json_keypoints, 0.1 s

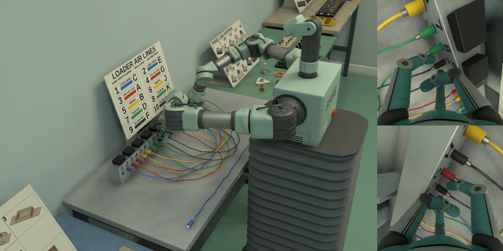R 639 -202 53, 37 -1 -93, -93 2 -37, 32, tips 0 28 103, 21 11 142, -18 9 140. L 636 78 54, 38 5 -92, 92 12 38, 32, tips 0 -29 102, 20 -8 143, -20 -10 144. Base. Camera -312 1406 1160, 43 -72 -54, -87 -49 -5
{"right": {"points": [594.9, -200.4, 165.1, 663.3, -202.1, 63.1, 614.8, -201.1, 43.9], "thumb": [0.0, 28.5, 102.5], "index": [20.9, 10.5, 141.5], "middle": [-18.3, 9.3, 140.2]}, "left": {"points": [590.2, 71.3, 165.0, 659.4, 80.7, 64.1, 611.9, 74.7, 44.2], "thumb": [0.0, -28.7, 102.1], "index": [19.8, -7.6, 142.7], "middle": [-19.7, -9.8, 144.3]}, "base": [0.0, 0.0, 0.000]}

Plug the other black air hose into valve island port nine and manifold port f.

{"right": {"points": [595.1, -200.2, 163.9, 667.6, -202.2, 63.5, 610.7, -201.0, 41.1], "thumb": [0.0, 28.7, 102.6], "index": [20.9, 9.5, 145.5], "middle": [-30.3, 15.3, 145.2]}, "left": {"points": [590.3, 70.8, 164.1, 656.9, 80.0, 62.0, 614.6, 74.7, 44.4], "thumb": [0.0, -28.6, 102.0], "index": [19.4, -7.5, 144.0], "middle": [-10.6, -6.8, 145.3]}}
